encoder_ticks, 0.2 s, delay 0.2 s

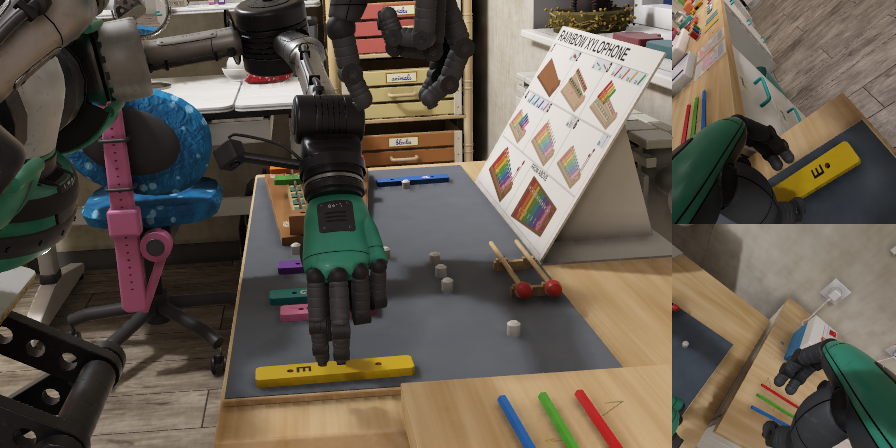R joints 126 71 -65 118 86 -97 46, 505 -261 299, 0 0 -100, 100 0 0, 36, tips 15 21 124, 24 73 125, 6 72 125, -10 40 66, -21 39 60. L joints 119 14 -102 100 99 -42 -5, 444 -160 47, 0 0 -100, -2 100 0, 36, tips 15 -21 124, 24 -72 125, 6 -73 125, -10 -40 66, -21 -39 60. Torso joints 88. Camera 434 -939 403, 3 96 -29, 100 -4 -5
3478,2852,1313,3392,3023,942,2566,36,15,21,124,24,73,125,6,72,125,-10,40,66,-21,39,60,3397,2205,890,3187,3177,1566,1986,36,15,-21,124,24,-72,125,6,-73,125,-10,-40,66,-21,-39,60,88

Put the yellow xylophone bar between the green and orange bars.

3478,2853,1313,3392,3024,942,2566,36,15,22,124,24,72,125,6,72,125,-10,40,66,-21,40,60,3367,2200,876,3174,3155,1589,1978,31,15,-25,124,24,-70,125,6,-70,125,-10,-40,65,-21,-40,59,88
